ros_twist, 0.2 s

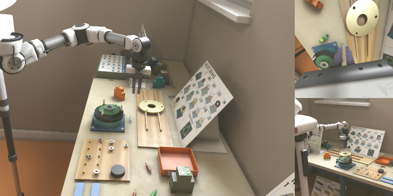R 804 -30 137, 0 -1 -100, 100 -4 0, 13. Base. Camera 692 -1167 684, 13 88 -45, 99 -9 11

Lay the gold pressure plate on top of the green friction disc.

twist: {linear: {x: 0.180, y: 0.120, z: -0.017}, angular: {x: 0.00, y: 0.00, z: 0.00}}
gripper: {position: 0.013}
cmd_vel: {linear: {x: 0.000, y: 0.000}, angular: {z: 0.00}}
